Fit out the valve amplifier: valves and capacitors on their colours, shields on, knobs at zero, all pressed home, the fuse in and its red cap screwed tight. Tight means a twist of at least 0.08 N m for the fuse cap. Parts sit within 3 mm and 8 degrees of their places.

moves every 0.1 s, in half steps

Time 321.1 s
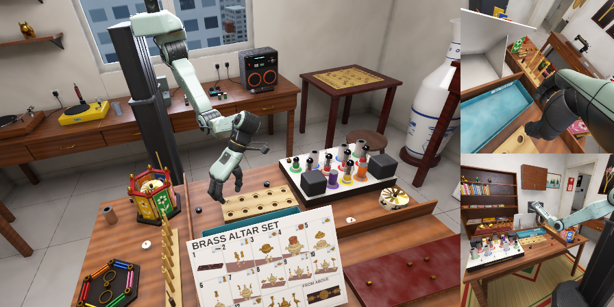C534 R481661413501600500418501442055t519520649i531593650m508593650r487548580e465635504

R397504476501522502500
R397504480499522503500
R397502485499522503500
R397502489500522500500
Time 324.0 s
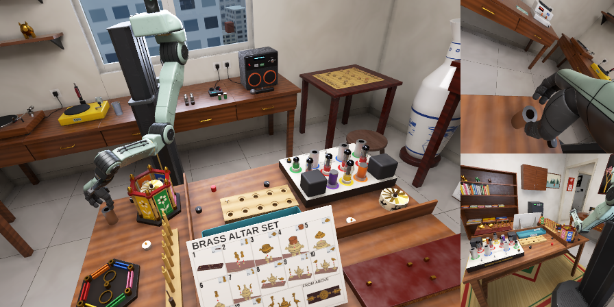C534 R348683435500600500407500538055t519520649i531593650m508593650r487548580e406645507

hold
R503500501
hold
R503500501
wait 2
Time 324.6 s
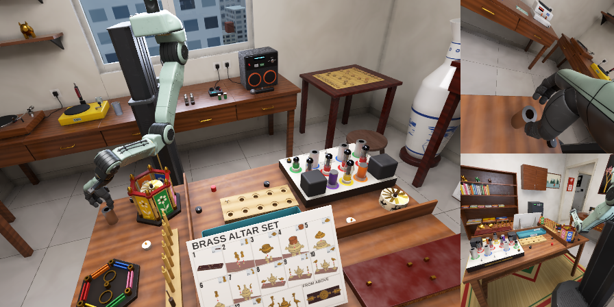C534 R348682435500600500407500538055t519520649i531593650m508593650r487548580e406645507

R502510499501494502500t500502500i500498500m500498500
R502520499501486502500t500504500i500499500m500499500
R503534501500490500500t501510499i499497500m500497500r500501498
R503542501t500501500i500499500m500499500r500501500
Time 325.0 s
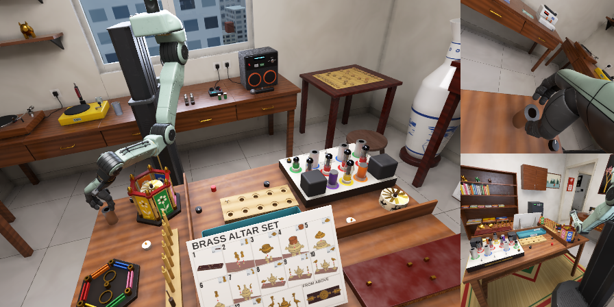C534 R348686435500600500405500532049t520524649i531592650m508592650r487548580e406647509

R502538499i500498500m500499500
R502528499r500500501
R501514502
hold
